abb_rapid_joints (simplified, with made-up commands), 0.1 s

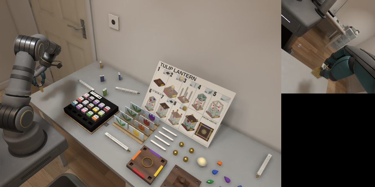R joints -26 40 17 87 22 85 -137, 293 297 924, -12 2 -99, -98 14 12, 8, tips 13 29 105, 17 49 106, 3 50 105. Torso joints 547. Base. Camera -56 -651 1627, 61 45 -65, 62 -78 5
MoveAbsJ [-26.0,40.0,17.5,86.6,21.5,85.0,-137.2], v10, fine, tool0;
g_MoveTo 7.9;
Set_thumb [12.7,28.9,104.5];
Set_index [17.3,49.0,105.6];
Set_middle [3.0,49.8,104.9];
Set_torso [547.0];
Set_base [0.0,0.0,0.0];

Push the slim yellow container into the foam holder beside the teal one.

MoveAbsJ [-17.0,32.9,15.2,96.6,16.4,88.2,-148.7], v400, fine, tool0;
g_MoveTo 0.0;
Set_thumb [14.7,46.3,98.5];
Set_index [17.0,36.8,101.5];
Set_middle [3.4,44.3,102.3];
Set_base [0.0,0.1,0.0];
